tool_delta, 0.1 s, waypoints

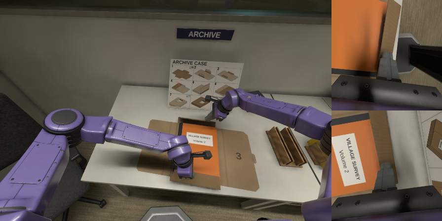R 236 636 469, -32 93 16, 18 -11 98, 0. L 106 635 173, 32 94 -16, -17 -11 -98, 0. Base. Head -2 50. Camera 717, 0 77 64, 100 0 0

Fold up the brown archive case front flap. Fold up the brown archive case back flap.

R495469512510500504501 L495469512503501501501 B500500500
